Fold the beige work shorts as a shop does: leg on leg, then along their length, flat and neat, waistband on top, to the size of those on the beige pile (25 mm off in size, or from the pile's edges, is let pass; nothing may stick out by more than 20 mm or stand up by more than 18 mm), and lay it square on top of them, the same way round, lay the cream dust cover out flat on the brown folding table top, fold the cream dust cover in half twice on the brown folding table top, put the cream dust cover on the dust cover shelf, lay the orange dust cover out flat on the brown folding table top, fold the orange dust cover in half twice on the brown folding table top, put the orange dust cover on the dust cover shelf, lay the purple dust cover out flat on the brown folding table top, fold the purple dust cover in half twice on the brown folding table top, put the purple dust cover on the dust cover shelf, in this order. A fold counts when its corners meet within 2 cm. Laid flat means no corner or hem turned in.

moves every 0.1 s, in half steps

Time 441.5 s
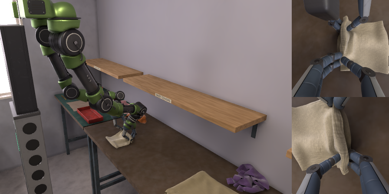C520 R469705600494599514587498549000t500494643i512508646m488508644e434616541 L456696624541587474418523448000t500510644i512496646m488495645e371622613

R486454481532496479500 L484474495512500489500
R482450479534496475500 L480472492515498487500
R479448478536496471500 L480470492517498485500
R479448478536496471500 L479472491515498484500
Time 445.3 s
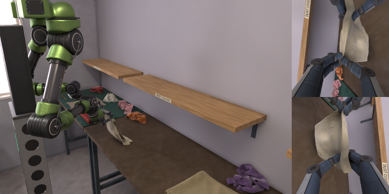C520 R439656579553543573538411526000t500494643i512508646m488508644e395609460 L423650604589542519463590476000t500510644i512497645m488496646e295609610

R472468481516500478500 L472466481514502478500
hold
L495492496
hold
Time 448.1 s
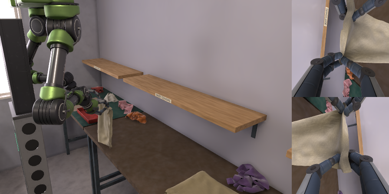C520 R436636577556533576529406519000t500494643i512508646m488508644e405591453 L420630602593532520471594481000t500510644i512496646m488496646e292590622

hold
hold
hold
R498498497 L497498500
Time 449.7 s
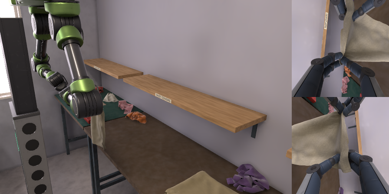C520 R424635569556533576529406519000t500494642i512507646m488507644e440585456 L408629593593532520471594481000t500509645i512497646m488496646e309584654

hold
hold
L500500500
hold
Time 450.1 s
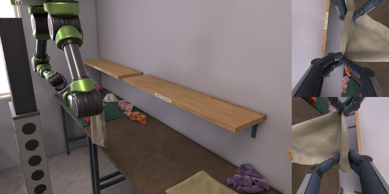C520 R423635569556532576529406519000t500494642i512507646m488507644e440585457 L407629593592532521472594481000t500509645i512497646m488496646e310584654

hold
R499506498e504506502 L500506500e497506500
R499520498e504520502 L499520498e498520501
R499538498e504538502 L499540498e500536500
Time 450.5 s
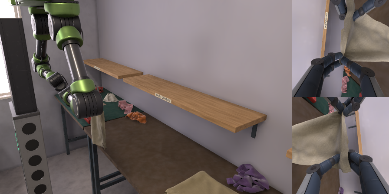C520 R423636569556533576529406519000t500494642i512507646m488507644e440586457 L407630593592532521472594481000t500509645i512497646m488496646e310585654

R499556498e501550502 L499556498e500548500
R499562498e501554502 L500562500e500554500
R500560500e501556502 L498560501e498554501
R500556500e500556500 L498556501e498554501
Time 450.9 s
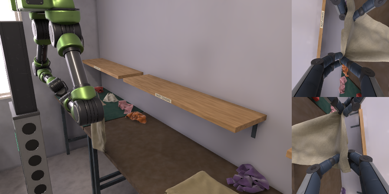C520 R423645569556532576529406519000t500494642i512507646m488507644e440594457 L407639593592532521472594481000t500509644i512497646m488496646e310593654

R499546498e502554499 L498546501e498554501
R499530498e502542499 L499530498e498542501
hold
hold
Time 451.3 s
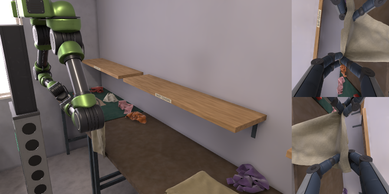C520 R423650569556533576529406519000t500494642i512507646m488507644e440601457 L407645593592532521472594481000t500509644i512497646m488496646e310600654

hold
hold
hold
R501520502498500504500 L501518502498500504500
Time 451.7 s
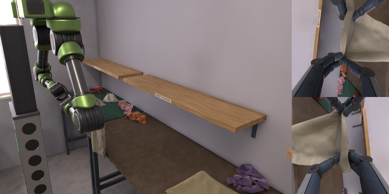C520 R423651569556533576529406519000t500494642i512507646m488507644e440601457 L407645593592532520471594481000t500509645i512497646m488496646e310601654

R504540502496500508500 L502536503495500506500
R507554503493500510500 L504550505493500510500
R508558504491500511500 L504552505492502513500t500491496i500507497m500507497
R517546510489500515500 L515542511490502517500t500489495i500509496m500509496
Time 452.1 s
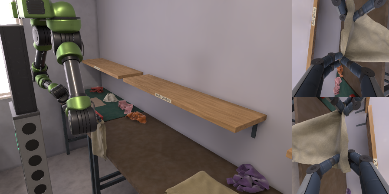C520 R424658569555537575533408522000t500494642i512507646m488507644e432602454 L408652594591537519467592478000t500509644i512497646m488496646e304601648

R527530517489500518500 L530528520489502518500t500487494i500510495m500510495
R539514526487500519500 L543516528487500519500t500486492i500512494m500512494
R547508530488500521500 L550508535485500521500t500484491i500513493m500513493
R552506534486500522500 L556504536485500521500t500482491i500515493m500515493
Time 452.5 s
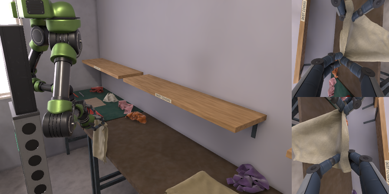C520 R429662572551548571542414528000t500494642i512507646m488507644e408605453 L413656597586548517458586473000t500509644i512497645m488496646e293605624

R554506537488498524500 L560506538484500522500t500482491i500514493m500514493
R554512537485498523500 L560512538484500522500
R553518536485498523500 L558520539484500522500t500485492i500512494m500512494
R551524532486500522500 L554526537485500521500t500491496i500507497m500507497
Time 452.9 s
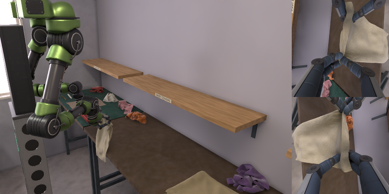C520 R437664578544559568552422534000t500494642i512507646m488507644e391612466 L422658603580559512448578466000t500509644i512498645m488497646e300613604

R550528531486500522500 L553530536486500522500t500493497i500505498m500505498
R547528530486500522500 L552530534486500522500
R544530530485500521500 L552532534486500522500
R544528530485500521500 L553532536486500522500
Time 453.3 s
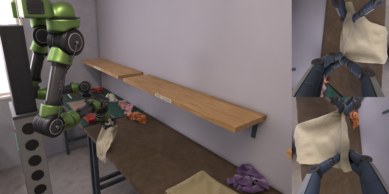C520 R444669583536569563561431540000t500494642i512507646m488507644e390619481 L430663608573568507439569460000t500510644i512497646m488496646e315619598

R546528529485500521500 L553534536485500521500
R546530529486500522500 L550536535485500521500
R543536526485500521500 L549542534485500521500
R542542527487500519500 L546548533487500519500
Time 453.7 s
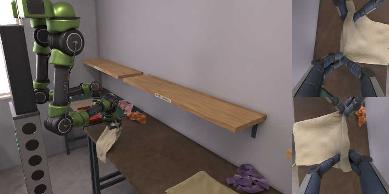C520 R451674587528577558568442545000t500495642i512507646m488507644e396623494 L438669613565576501432558455000t500510644i512497646m488496646e331624598

R540546525487500519500 L547552530489500518500
R540546525489500518500 L544552530489500518500
R540546525489500518500 L544554530490500520500t500490496i500507497m500507497
R540546525489500518500 L544554530488500521500t500488495i500509496m500509496
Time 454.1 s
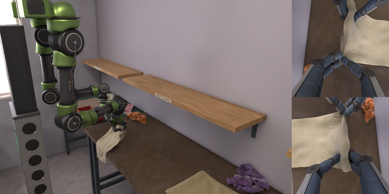C520 R458682591520583552573452548000t500495642i512507646m488507644e403625505 L446678618557582496427548452000t500510644i512497646m488496646e345625602

R540546528487500519500 L545554532488500521500t500486494i500511495m500511495
R539544526487500517500 L541550529489500518500t500484492i500512494m500512494
R535540524489500515500 L537548527489500515500t500482491i500514493m500514493
R532536521489500513500 L533544525491500514500t500482490
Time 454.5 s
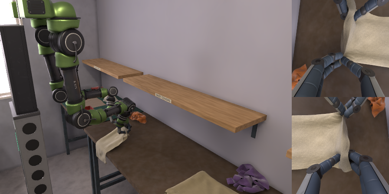C520 R464690595511588547578463551000t500495642i512507646m488507644e412625515 L452687623548587490422537449000t500509644i512498646m488497646e359624607

R528534519489500513500 L532542524492500513500
R528534519489500513500 L531542522492500513500
R530534518489500513500 L532540521492500513500
R530534518489500513500 L534542523492500513500
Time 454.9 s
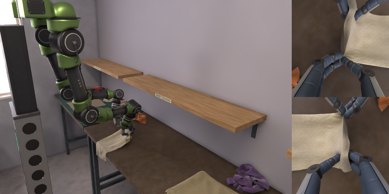C520 R468695599505591542580471553000t500495642i512507646m488507644e421623524 L457694626541590486420528448000t500509644i512498646m488497646e370622612

R530534518489502513500 L534542523492500513500
R527530517491502511500 L530538520494500512500
R523524515491500509500 L523528518495500511500
R521518512493500507500 L519522516496500508500
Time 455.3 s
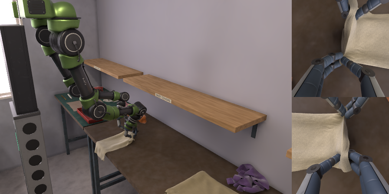C520 R473701602499593537582480554000t500495642i512507646m488507644e429620532 L463700629535592482418521447000t500509644i512498646m488497646e381618617

R518514511495500506500 L517518513496500508500
R517514510495500506500 L517518513496500508500
R517514510497500507500 L517516513496500508500
R514510505496500505500 L513512511
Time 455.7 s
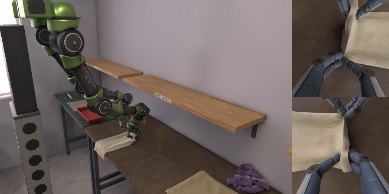C520 R476704603496594534582484554000t500495642i512507646m488507644e435617537 L466703631531593479417516446000t500509644i512498646m488497646e390613621

R510506503 L507506507
hold
R499498498500500500500
L497498500
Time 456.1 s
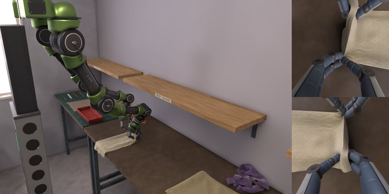C520 R477705604494594533583486555000t500495642i512508646m488507644e438616539 L467704632530593478417514446000t500509644i512498646m488497646e393611623

hold
hold
hold
hold
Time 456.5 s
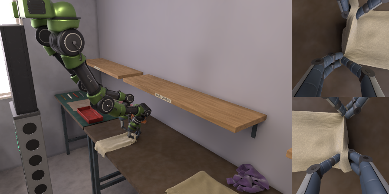C520 R477704604494594533583486554000t500495642i512508646m488507644e438616539 L467704632530593478417514446000t500509644i512498646m488497646e394611623

hold
R498498497
hold
hold
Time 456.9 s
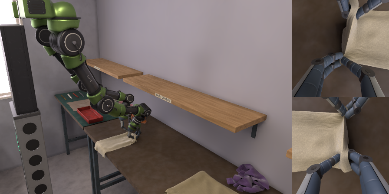C520 R477704604494594533583486554000t500495642i512508646m488507644e438616539 L467704632530593479417514446000t500509644i512498646m488497646e394611623

hold
R503498500498500501500 L502498503
R507496503498500504500 L507498507501498502500
R512496506498500504500 L511496509
R515496507496500505500 L513496511504498502500
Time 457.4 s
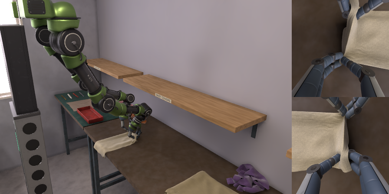C520 R478704605493594532583488555000t500495642i512508646m488507644e440614541 L468704633529593479417514446000t500509644i512498646m488497646e396609624

R507502503495500506500 L507500507502500503500
R502504499493500507500 L500504500502500506500
R494508495493500507500 L495508496500500507500
R493510493491500509500t500514493 L491510494499500506500
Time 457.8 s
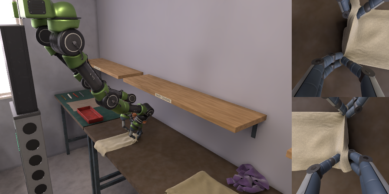C520 R479705605489595529583493555000t500495642i512508646m488507644e444611545 L469705634527594479417512446000t500509644i512498646m488497646e399606625

R490510493491500509500 L491512494497500507500
R490510493491500509500 L489512495497500507500
hold
hold
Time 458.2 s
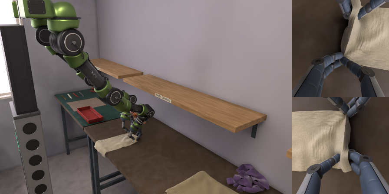C520 R477707605485596525584499555000t500495642i512508646m488507644e448607549 L468707633524595478417508445000t500509644i512498646m488496646e404602627

L492502496
hold
hold
hold
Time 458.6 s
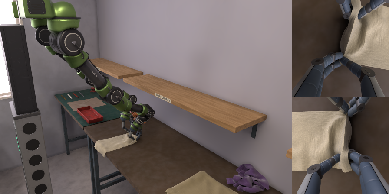C520 R477707604484596524584500555000t500495642i512508646m488507644e448607550 L468707633524595478417508445000t500509644i512498646m488496646e405601627

Li500514493
Rt500508495i500491495m500494497 Lt500487494i500509495m500509495
Rt500491501i500507499m500509501 Lt500502499i500493499m500494499
Rt500475503i500521501m500522502 Lt500517502i500484501m500481501
Rt500472504i500523501m500524502 Lt500521502i500476501m500477501
Rt500479502i500519501m500518501 Lt500519502i500479502m500480501
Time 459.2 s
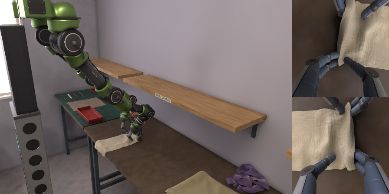C520 R477707604484596524584500555032t500475645i512524647m488524646e448607550 L468707633523595478417508445021t500521645i512484646m488483646e405602627

Lt500509500m500487500
Lt500504500i500495500m500495500
Rt500499500i500501500 Lm500499500
Lm500501500
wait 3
R499492498503500498500 L496492498503500498500t500502501
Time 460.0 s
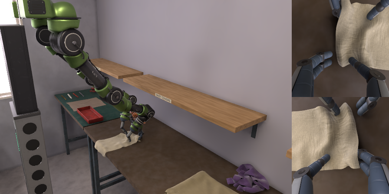C520 R477707604484596524584500555050t500466645i512533647m488533646e448607549 L468707633523595478417508445040t500529645i512472646m488472646e405602627

R500480497507500493500 L494480499504500495500
R502468496511500487500 L493468500504500492500t500501501
R501460494513500483500 L490460500505500489500t500499500
R501458494513500483500 L490458500503500488500
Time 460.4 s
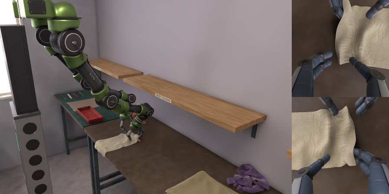C520 R478704604489595529583493555050t500466645i512533647m488533646e442613543 L467704633526594480417512446042t500531646i512472646m488472646e396609624

R501460494513500483500 L493460500503500488500
R500468497511500487500 L496468501503500490500
hold
L497490500
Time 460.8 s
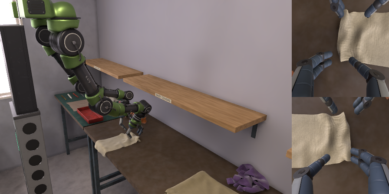C520 R479698604497594534582483554050t500466645i512533647m488533646e435617537 L467699633531593482418517446041t500530646i512472646m488472646e389614621

R499496498
hold
hold
hold
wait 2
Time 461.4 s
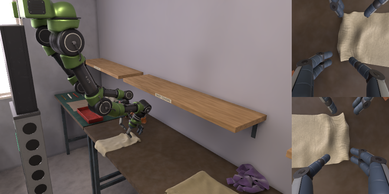C520 R479698604497594535582483554050t500466645i512533647m488533646e435617537 L467698633532593482418517446041t500530646i512472646m488472646e388614621

L498498497
R497498500
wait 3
R503496490506490491500t500506500i500494500m500495500 L482494489505500496500
R510492483511480482500t500512500i500488500m500488500 L465490479509500491500
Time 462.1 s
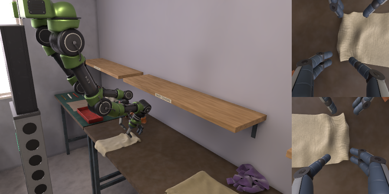C520 R479698603498593536581481556045t500469646i512530647m488531646e435618536 L466698633532593483418519446041t500530646i512472646m488472646e387615620

R512490476516472474500t500512500i500488500 L448486469513500488500
R516488474519470472500t500512500i500488500m500488500 L443482465514500485500
R517488475519468469500t500502500i500499500m500499500 L441482463515498484500
R518490474518468470500t500506498i500495499m500495499 L441482463515498484500
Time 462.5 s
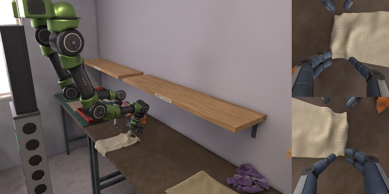C520 R482696600505589545566463565024t500480646i512520647m488520646e429621530 L457695628540591490420529448041t500530646i512472646m488472646e372621613

R520492476518468470500t500504500i500496500m500497500 L444484464514498485500
R520492476518470470500i500495500m500496500 L444484464514500485500
R520492476518470470500t500502501i500496501m500496501 L444484464514500485500
R517492475519470472500t500505498i500496499m500496499 L444484464514500485500
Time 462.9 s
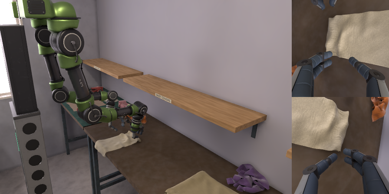C520 R485695597510583555548448571014t500484645i512515647m488516647e424623524 L449693622547588497423539450041t500530646i512472646m488472646e357625606

R516496478522470476500t500513495i500490497m500490497 L447488467512498486500
R515500484527470483500t500500501i500499500m500499500 L450492472509498489500
R518506487529470486500t500496502i500502501 L452498478507500490500
R519510491530470490500 L453500480506500491500
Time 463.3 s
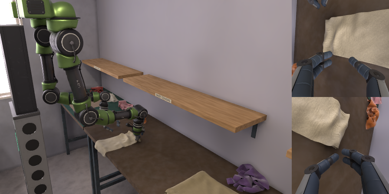C520 R488695594508573568531434568009t500487645i512512646m488513646e420624520 L441692618552585502426547452041t500530646i512472646m488472646e344625602

R517510490531472492500 L453500480504500492500
R516510491531472492500 L453500480504500492500
R517508490531472492500 L453500480507500493500
R517508490531472492500 L453500480507500493500
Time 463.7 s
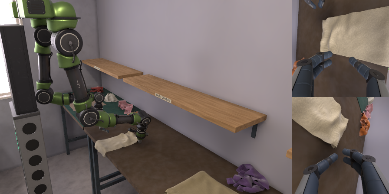C520 R490697594498561579518422560012t500485645i512513647m488514646e422624519 L434692615556583505428551453041t500530646i512472646m488472646e334624599

R517510490531472492500 L453500480507500493500
R517510493531472492500 L453498480506500491500
R517510493531472492500 L453500480506500491500
R517508493530470490500 L453500480504498492500
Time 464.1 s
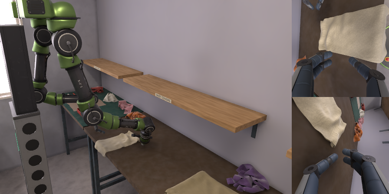C520 R493698593488546588506412547012t500485645i512513647m488514646e427623520 L427692612559580507430556455041t500530646i512472646m488472646e324622598

R517510493530470490500 L453500480505498494500
R517510493531470492500 L454500477507500493500
R517510493531472492500 L454500477506500491500
R517508493530474493500 L455500478506500491500
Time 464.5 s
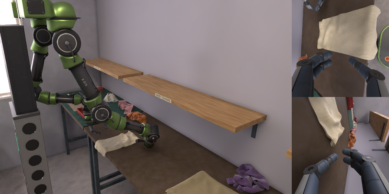C520 R496699592475532591495405532012t500485645i512513647m488514646e438620522 L420692609562577510433560456041t500530646i512472646m488472646e315619597

R513506493521480495500 L467498485
L479498491
hold
hold
